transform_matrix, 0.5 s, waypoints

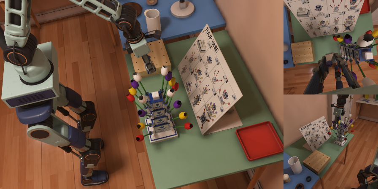R 504 -103 252, 18 3 -98, 12 -99 -1, 35. Base. Camera 437 -905 1212, 1 57 -82, 97 -20 -13
matrix: 0.976 0.122 0.180 0.504 0.119 -0.992 0.028 -0.103 0.182 -0.006 -0.983 0.252; gripper: 0.035
base: 0.000 0.000 0.000

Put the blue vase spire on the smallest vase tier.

matrix: 0.984 0.001 0.177 0.495 0.000 -1.000 0.007 -0.220 0.177 -0.007 -0.984 0.291; gripper: 0.029
